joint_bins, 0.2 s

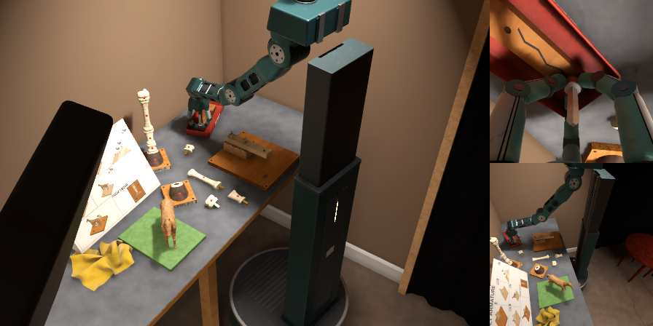R joints 1 35 42 -36 -52 -118, 599 -55 842, 0 0 -100, -70 72 0, 19, tips 0 -17 152, 17 10 153, -16 9 153. Torso joints 794. Base. Camera -883 1183 2252, 53 -54 -65, -72 -70 0

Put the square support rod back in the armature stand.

128 128 129 128 128 128 3 128 133 125 121 124 123 136 124 123 128 128 128 128
